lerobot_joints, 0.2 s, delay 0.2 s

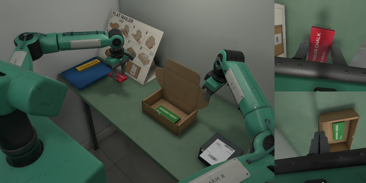R joints 100 29 -93 72 -72 83 -42, 718 -134 163, 2 26 -96, -100 9 0, 2. L joints 100 48 -100 87 98 -87 -55, 653 314 99, -1 -1 -100, -100 8 1, 50. Torso joints 519. Base. Camera -17 -411 826, 57 51 -65, 65 -76 -3
{"right_j1.pos": 99.6, "right_j2.pos": 29.0, "right_j3.pos": -92.9, "right_j4.pos": 71.9, "right_j5.pos": -72.4, "right_j6.pos": 82.7, "right_j7.pos": -42.1, "right_grip.pos": 2, "left_j1.pos": 100.2, "left_j2.pos": 47.7, "left_j3.pos": -100.5, "left_j4.pos": 87.4, "left_j5.pos": 97.6, "left_j6.pos": -87.4, "left_j7.pos": -55.3, "left_grip.pos": 45, "t1.pos": 518.7, "forward.pos": 0.0, "left.pos": 0.0, "turn_left.pos": 0.0}

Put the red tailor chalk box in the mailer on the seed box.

{"right_j1.pos": 99.6, "right_j2.pos": 29.1, "right_j3.pos": -92.8, "right_j4.pos": 72.0, "right_j5.pos": -72.3, "right_j6.pos": 82.8, "right_j7.pos": -42.1, "right_grip.pos": 0, "left_j1.pos": 100.0, "left_j2.pos": 35.0, "left_j3.pos": -99.8, "left_j4.pos": 83.9, "left_j5.pos": 99.1, "left_j6.pos": -87.0, "left_j7.pos": -47.2, "left_grip.pos": 43, "t1.pos": 517.0, "forward.pos": 0.0, "left.pos": -0.1, "turn_left.pos": 0.0}
